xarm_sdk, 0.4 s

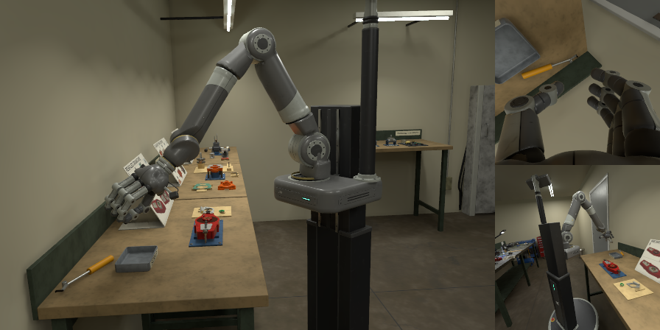R 676 -165 1084, 73 -12 -68, 63 52 58, 46, tips 0 -37 175, 30 32 178, 0 32 178, -30 32 178. Base. Camera 1044 966 1419, -59 -79 -17, -80 60 -3
arm.set_servo_cartesian([676.3, -165.3, 1084.4, 139.4, 27.1, 108.4])
arm.set_gripper_position(255)
arm.move_thumb(0.0, -37.3, 175.0)
arm.move_index(30.3, 31.7, 177.7)
arm.move_middle(0.0, 31.7, 177.7)
arm.move_ring(-30.3, 31.7, 177.7)
base.move(0.0, 0.0, 0.0)

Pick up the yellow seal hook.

arm.set_servo_cartesian([690.6, -199.1, 1046.3, 145.0, 32.6, 128.9])
arm.set_gripper_position(274)
arm.move_thumb(0.0, -37.3, 176.0)
arm.move_index(30.3, 35.1, 177.7)
arm.move_middle(0.0, 35.1, 177.7)
arm.move_ring(-30.3, 35.1, 177.7)
